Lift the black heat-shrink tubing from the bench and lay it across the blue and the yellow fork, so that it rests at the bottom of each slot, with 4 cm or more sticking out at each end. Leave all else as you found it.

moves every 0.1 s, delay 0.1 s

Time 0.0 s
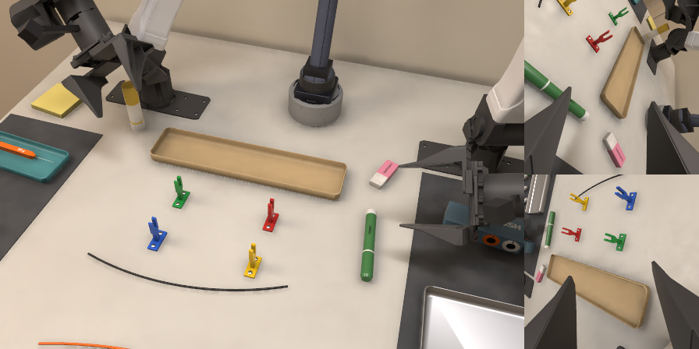C546 R447617400551563441417555486075 L547622360411535528499436577075

hold
R502499496498494504500
R505499490495484511500
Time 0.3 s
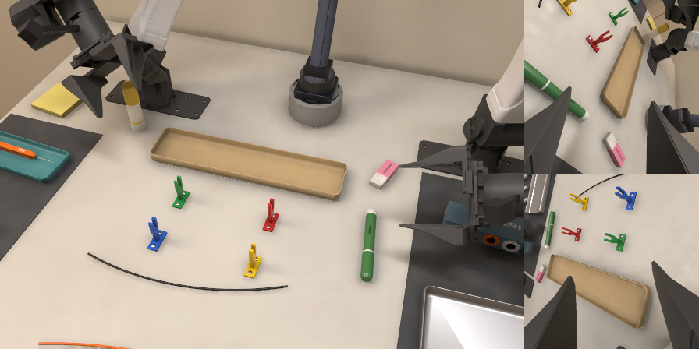C546 R447617399552563442417553484075 L547622360411535528499436577075

R508498484491475517500
R511499479489470519500
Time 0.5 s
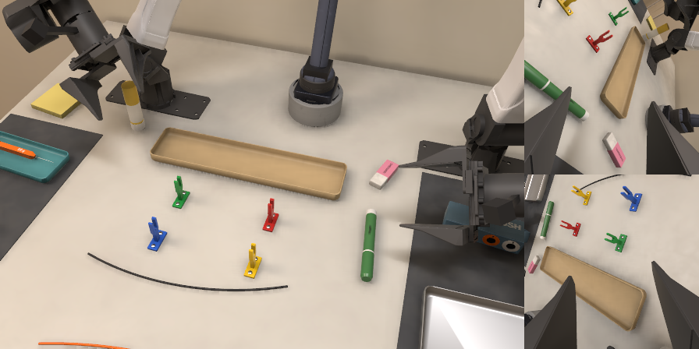C546 R448617397553565446416546472075 L547622360411535528499436577075

R511501477489468519500
R511502476488466519500
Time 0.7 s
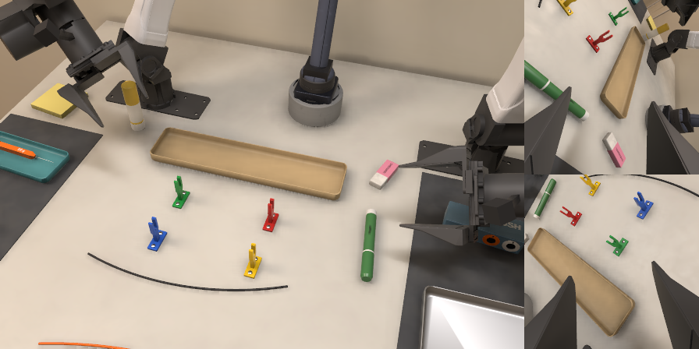C546 R450616393556568452419531450075 L547622360411535528499436577075

R510503477486464519500
R510504477485461520500
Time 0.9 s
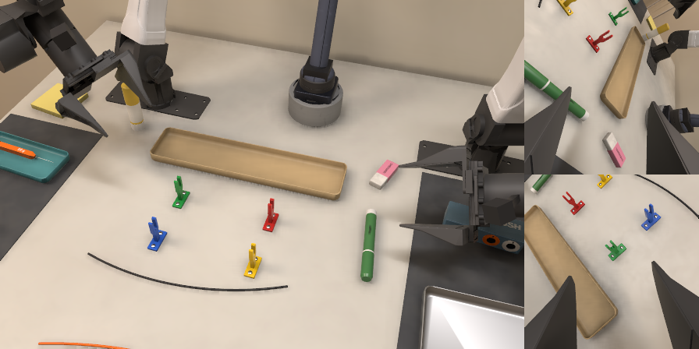C546 R452617388557572460430516430075 L547622360411535528499436577075

R509506477484458520500
R510507476484457519500
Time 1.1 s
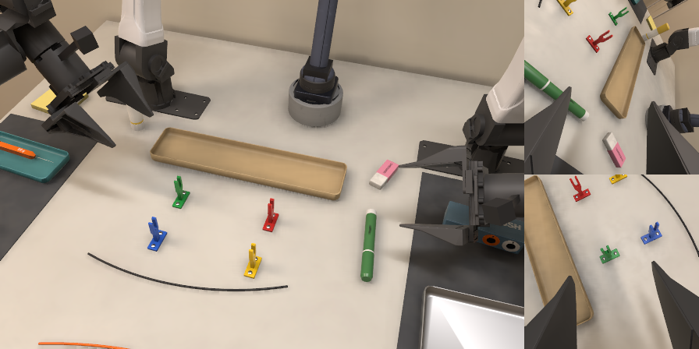C546 R455618383557576469457495410075 L547622360411535528499436577075

R510508475483455518500
R510508476482454517500
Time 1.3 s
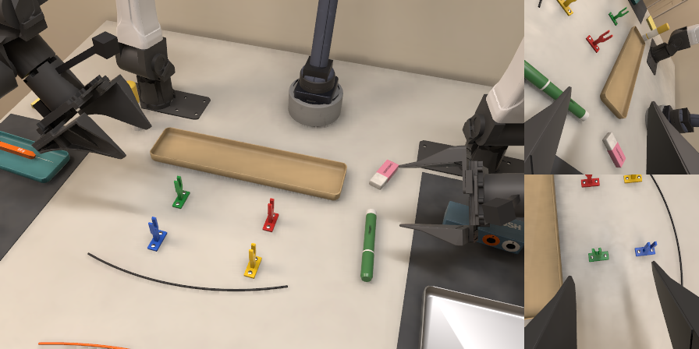C546 R457619378555580477488481403075 L547622360411535528499436577075

R510508475481452516500
R510508475482451516500
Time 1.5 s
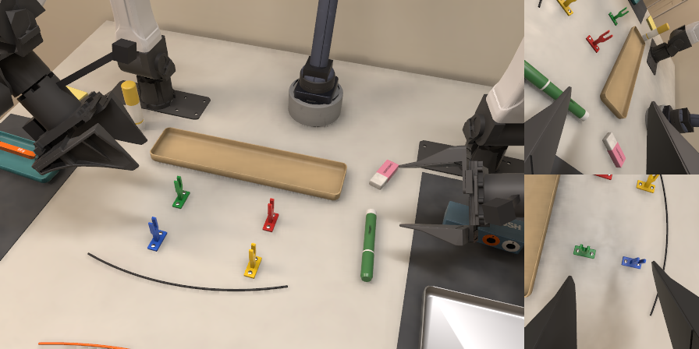C546 R459621373552584484523468408075 L547622360411535528499436577075

R510509475482450515500
R510510477483450513500
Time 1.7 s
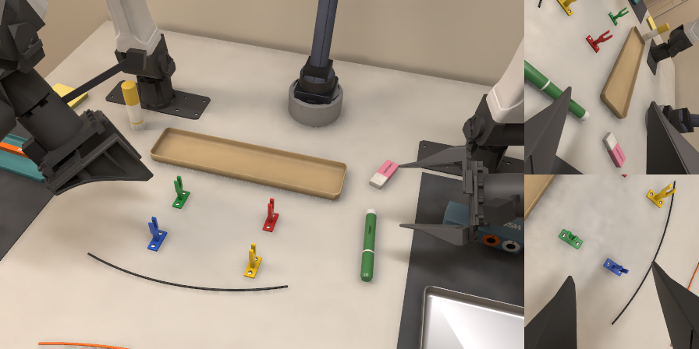C546 R461622368547587490555462426075 L547622360411535528499436577075

R510512477484449512500
R510512477484450511500
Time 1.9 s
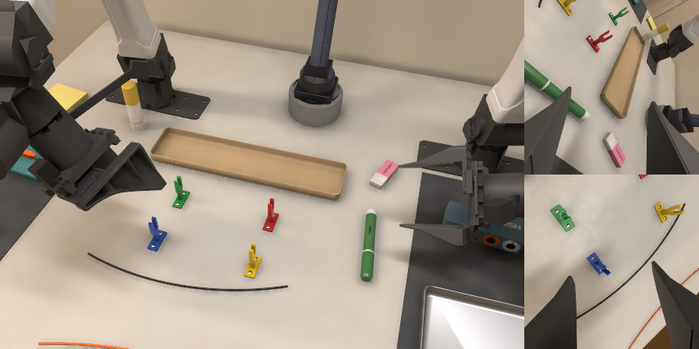C546 R462624364544590494575460447075 L547622360411535528499436577075

R510512478484450510500
R511512478485450510460
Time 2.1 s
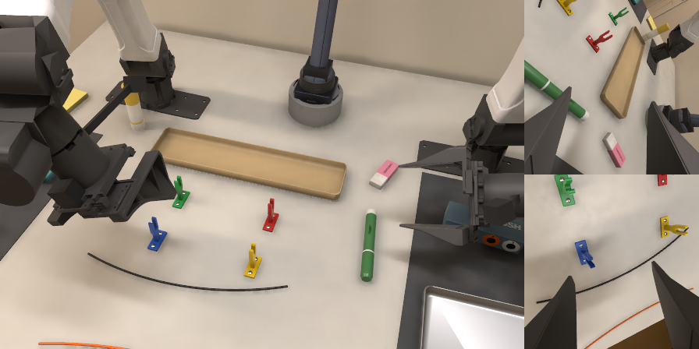C546 R464626360538592498590462480075 L547622360411535528499436577075

R511513478486451509460
R510514477487452508468
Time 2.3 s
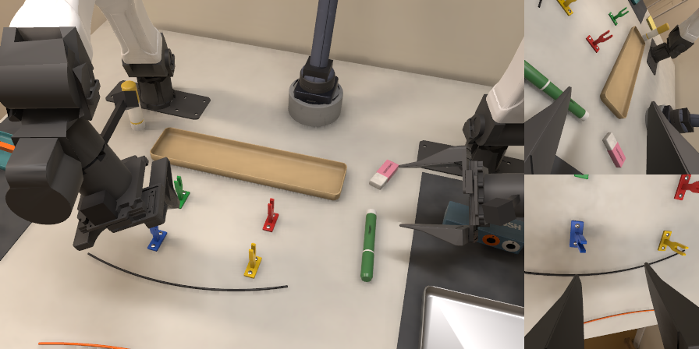C546 R467629354531595500592470524040 L547622360411535528499436577075

R509515477488454508500
R508516477488456508500
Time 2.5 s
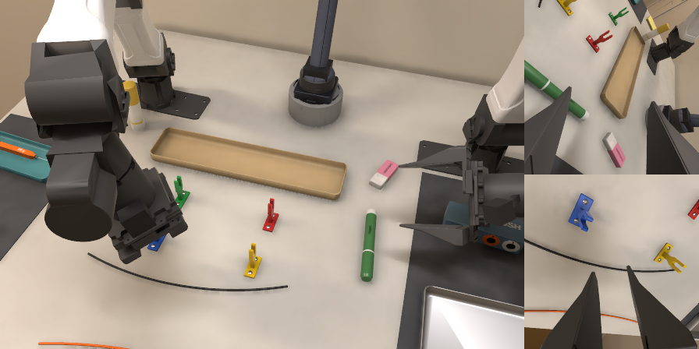C546 R468631351527596501584476548030 L547622360411535528499436577075

R508516479490458507500
R507516480491460506500
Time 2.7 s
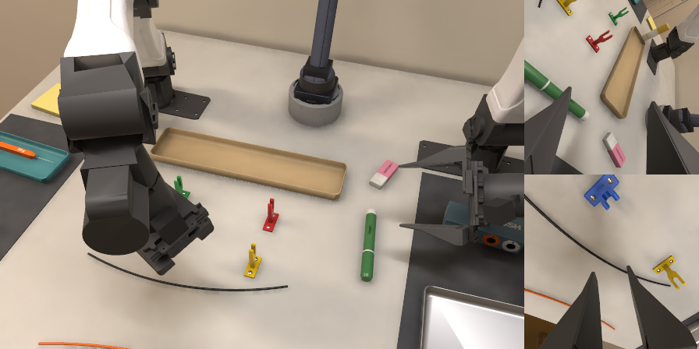C546 R470635345521598501562487577030 L547622360411535528499436577075

R507515483491462506500
R505514487492466505500
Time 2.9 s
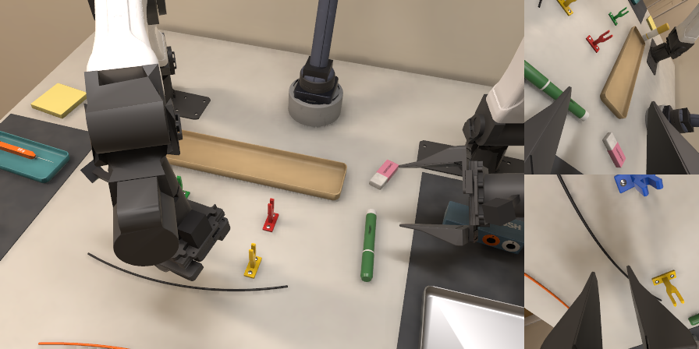C546 R471637342518598500545492589030 L547622360411535528499436577075

R504511492495475504500
R502505497497488502500
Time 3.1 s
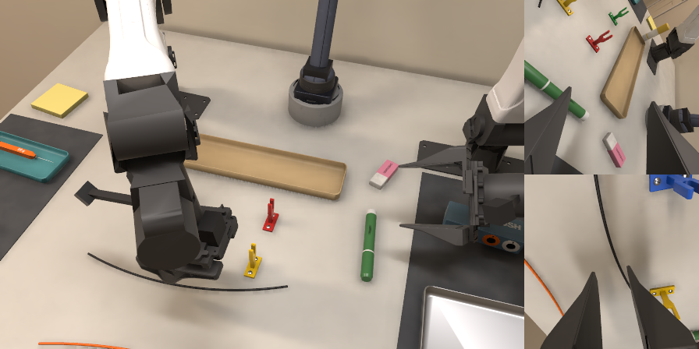C546 R472640340514599498521499598030 L547622360411535528499436577075

hold
hold
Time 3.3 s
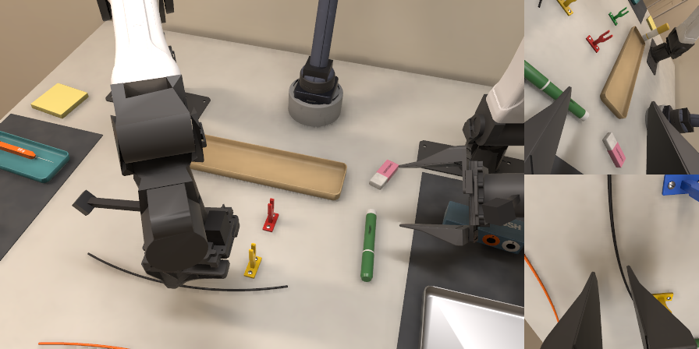C546 R472641340514599498518500598030 L547622360411535528499436577075

R501501500
R504511502
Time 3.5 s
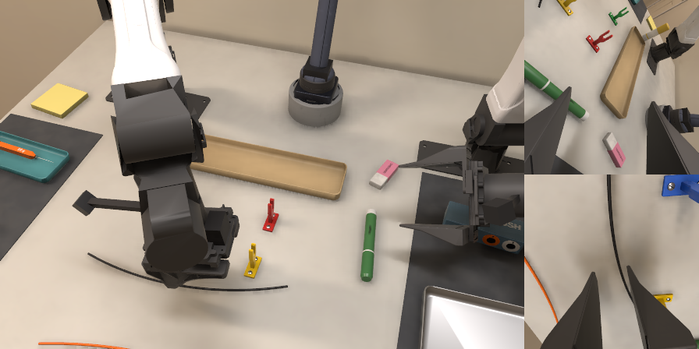C546 R472641340514599498518500598030 L547622360411535528499436577075

R507520503499501501500
R506521504
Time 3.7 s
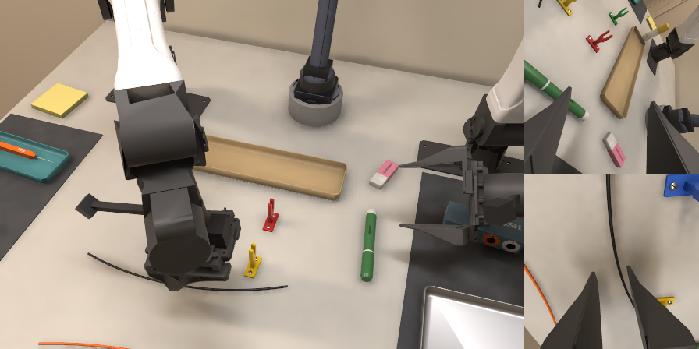C546 R473644340514599498519500598030 L547622360411535528499436577075

R503516502
R500511501
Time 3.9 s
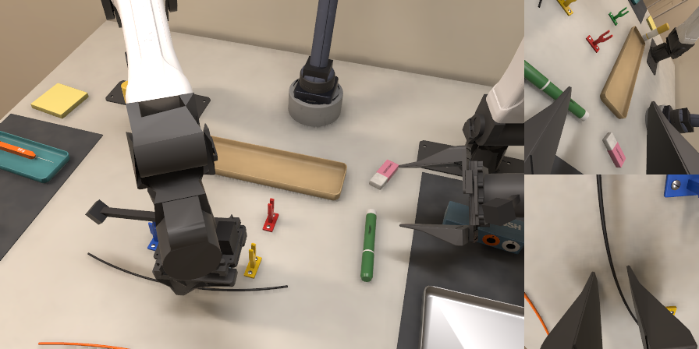C546 R474647341513599497519501598030 L547622360411535528499436577075

R500508501
R500504501
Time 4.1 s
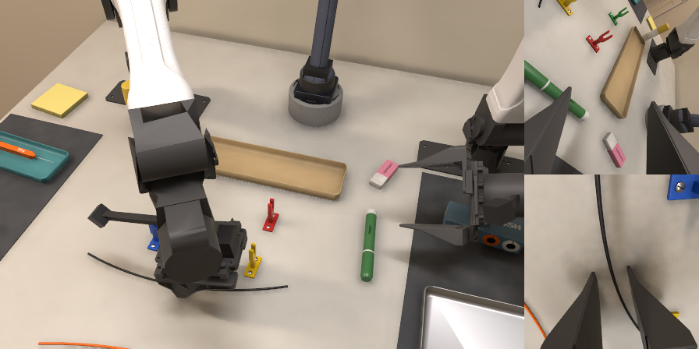C546 R474649341513599497519501598030 L547622360411535528499436577075

R500502501500501501476
hold
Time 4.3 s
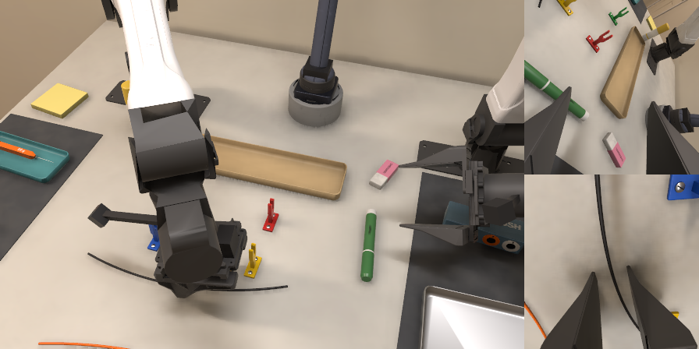C546 R474649341513599497519501598028 L547622360411535528499436577075

hold
hold
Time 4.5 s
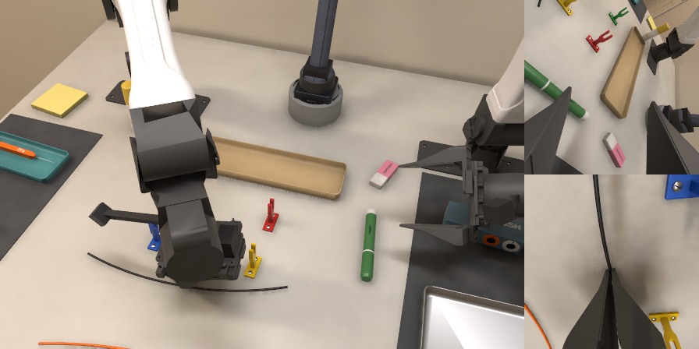C546 R474649341513599497520501598003 L547622360411535528499436577075

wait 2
R500489502
R500474504499500500500
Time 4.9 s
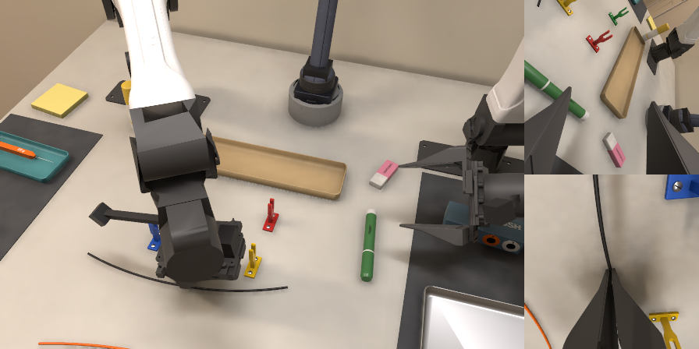C546 R474648342513599497520500598003 L547622360411535528499436577075

R500456509494502501500
R502446515488504502500
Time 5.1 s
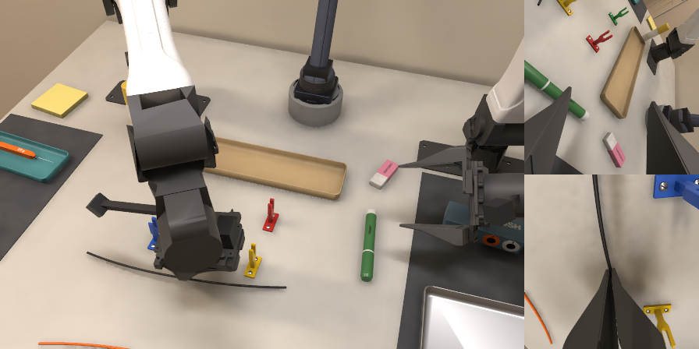C546 R474643343512599497520501598003 L547622360411535528499436577075

R506451524485505502500
R509467531485506502500
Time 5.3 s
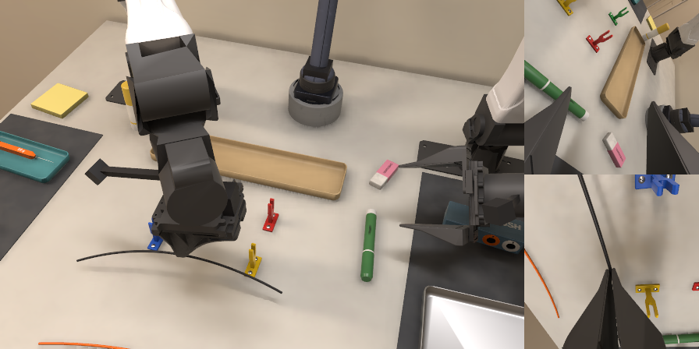C546 R474632346511599487523511597003 L547622360411535528499436577075

R507490529486506503500
R504505522487506503500
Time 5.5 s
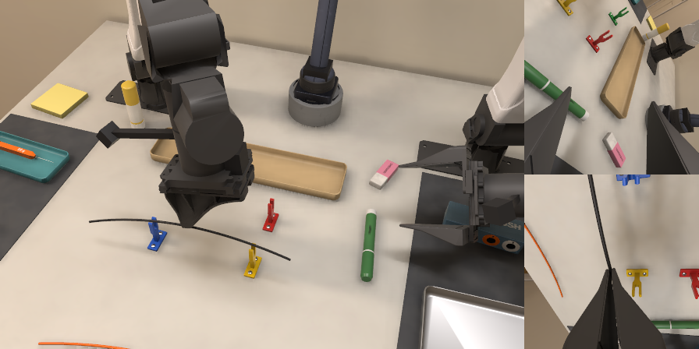C546 R477627353508596473528524593003 L547622360411535528499436577075

R501508512492504502500
hold
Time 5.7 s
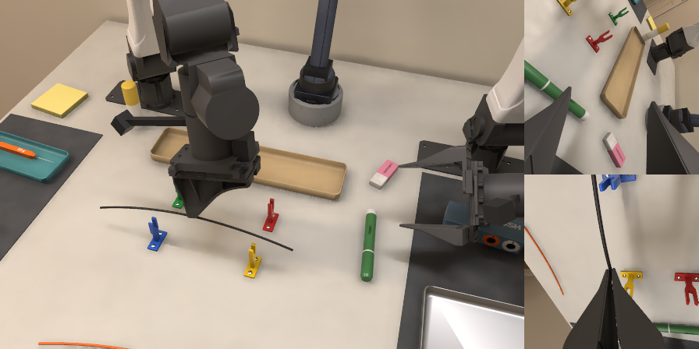C546 R477629356506595468530529591003 L547622360411535528499436577075

hold
hold
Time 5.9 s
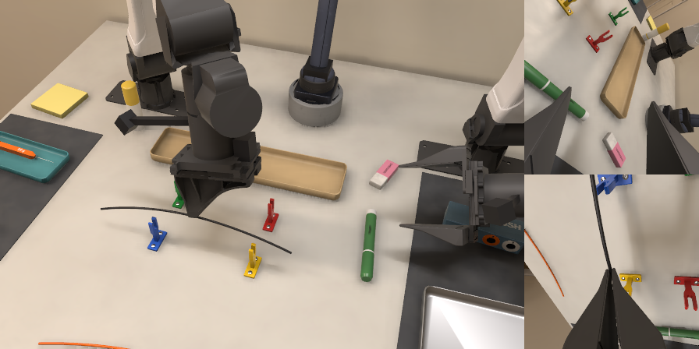C546 R477629356505594467530530590003 L547622360411535528499436577075

R501499499499501499500
R501501498499502500500
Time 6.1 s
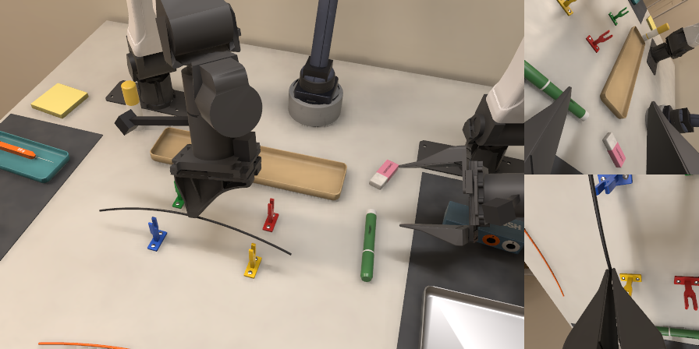C546 R477629356505594467531530590003 L547622360411535528499436577075

R503505498
R502510498500501500500
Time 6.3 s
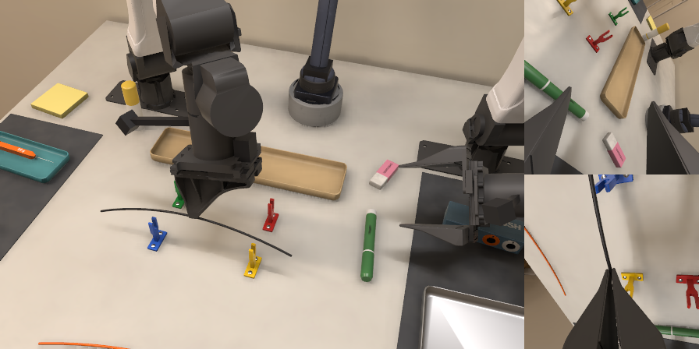C546 R477629356505594466532531590003 L547622360411535528499436577075

R504514498
R504516499
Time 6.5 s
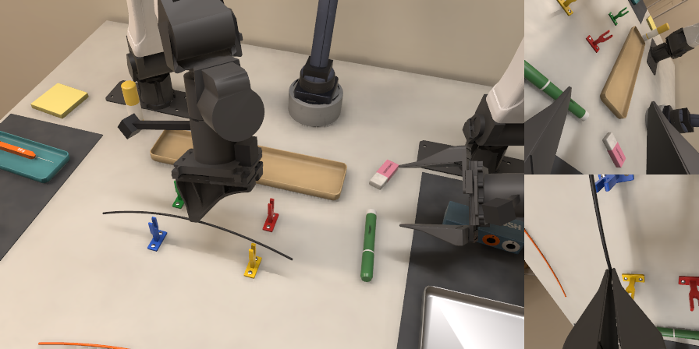C546 R478631355505594466532531589003 L547622360411535528499436577075

R504517500
R504517500
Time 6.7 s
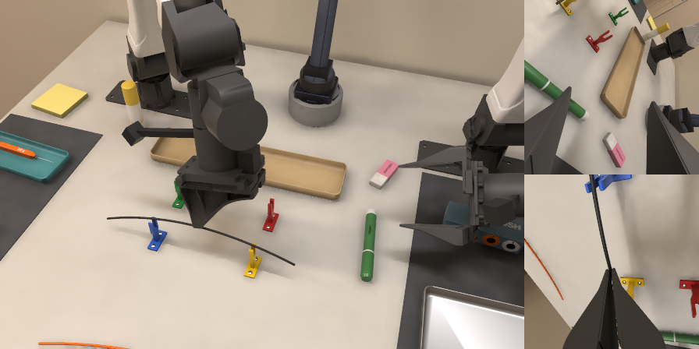C546 R479635355505594466532531590003 L547622360411535528499436577075

R504514499
R503511499
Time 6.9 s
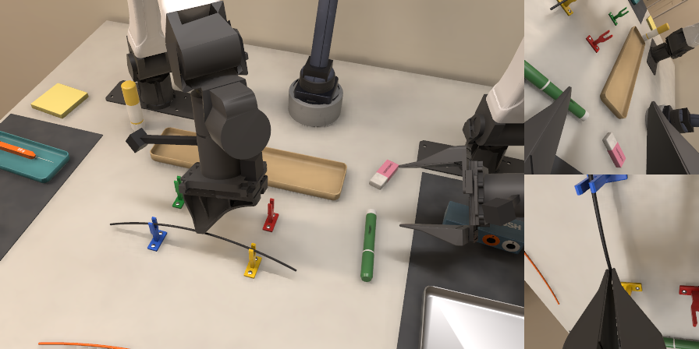C546 R480637355505594466532531590003 L547622360411535528499436577075

hold
R500504501
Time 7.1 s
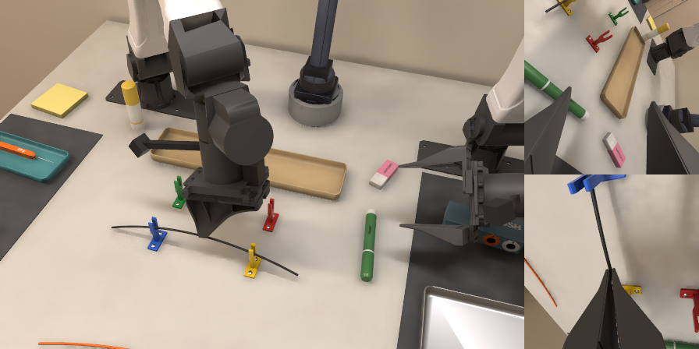C546 R480639355505594466532531590003 L547622360411535528499436577075

hold
hold
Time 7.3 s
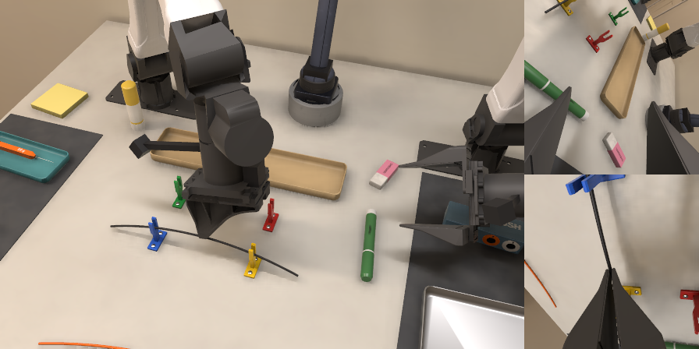C546 R480639355506594466532531590003 L547622360411535528499436577075

R500502500500500501519
hold
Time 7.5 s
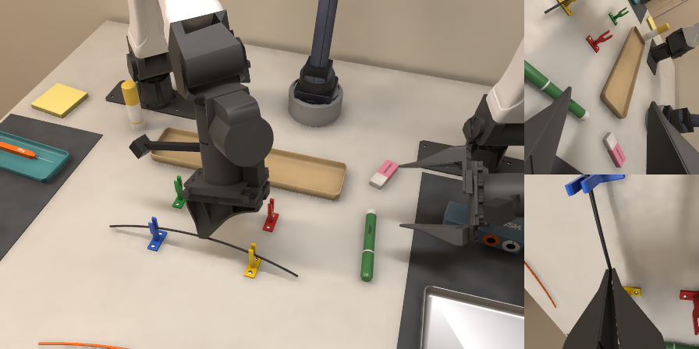C546 R480639355505594466532531590003 L547622360411535528499436577075

hold
hold
